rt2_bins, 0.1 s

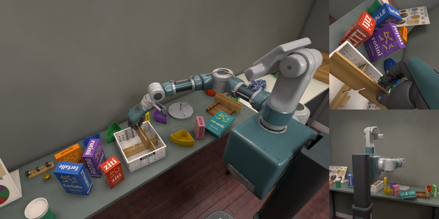R 565 215 189, 21 0 -98, 7 100 2, 1, tips 15 38 124, 24 54 125, 7 54 125, -10 41 61, -21 40 56. Base. Camera -117 509 921, 63 -43 -65, -57 -82 -1

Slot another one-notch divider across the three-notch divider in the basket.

0 128 128 125 128 128 126 255 128 128 128 128 128 128 128 128 128 128 128 128 128 128 128 128 128 128
